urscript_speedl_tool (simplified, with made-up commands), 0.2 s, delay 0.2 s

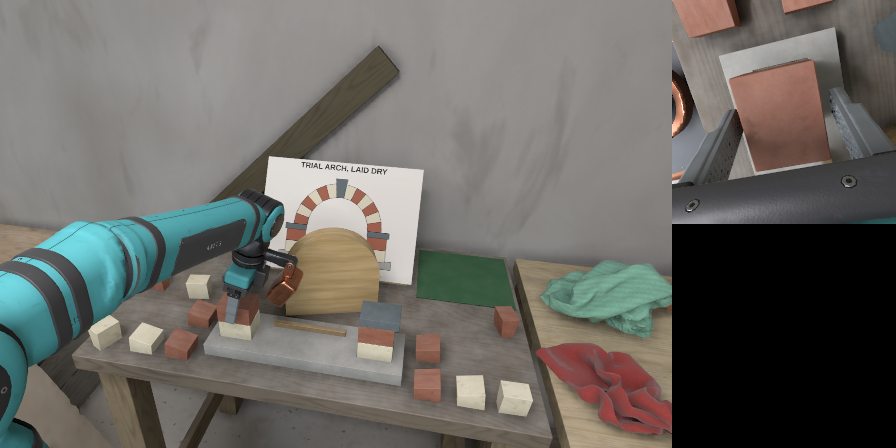R -192 602 748, -24 97 4, 19 0 98, 72. Base. Camera 696, 1 48 88, 100 -2 0

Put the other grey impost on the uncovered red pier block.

speedl(in_tool([0.044, 0.112, -0.166, -0.01, -0.40, 0.00]), a=5)
rq_move(89)
set_base([0.000, 0.000, 0.00])
